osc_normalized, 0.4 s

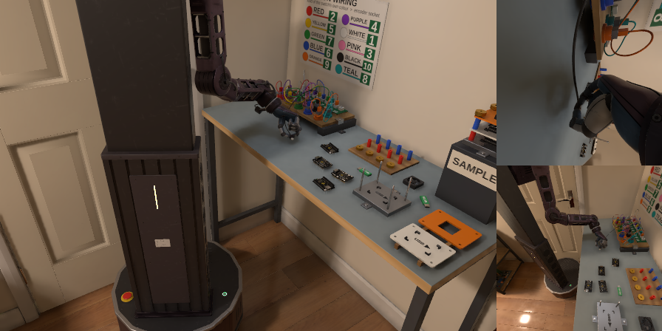R 121 -436 823, -66 -10 -74, 20 -98 -4, 3, tips 14 28 91, 16 49 91, 5 37 53, -8 35 48, -18 35 43. Base. Camera -1058 -228 1446, 85 -4 -53, -4 -100 1

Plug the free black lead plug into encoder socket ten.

[0.070, -0.100, 0.377, 0.247, -0.544, 0.106, 1.00, -0.001, 0.010, -0.002, 0.000, -0.010, -0.006, 0.000, 0.008, -0.007, -0.006, 0.005, -0.005, 0.000, 0.000, 0.000, 0.000, 0.000, 0.000]
